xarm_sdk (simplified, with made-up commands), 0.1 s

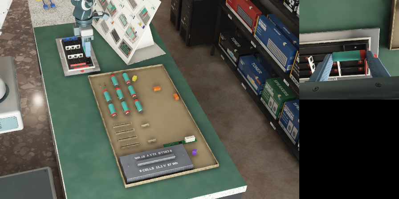R 464 205 75, 1 0 -100, 0 -100 0, 64. Base. Camera 218 -1300 1105, 25 71 -65, 95 -30 4
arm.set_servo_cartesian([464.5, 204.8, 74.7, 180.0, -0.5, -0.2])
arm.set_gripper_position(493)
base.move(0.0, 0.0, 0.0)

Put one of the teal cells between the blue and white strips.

arm.set_servo_cartesian([455.6, 259.7, 74.6, 180.2, -0.5, -0.1])
arm.set_gripper_position(416)
base.move(0.1, 0.0, 0.0)
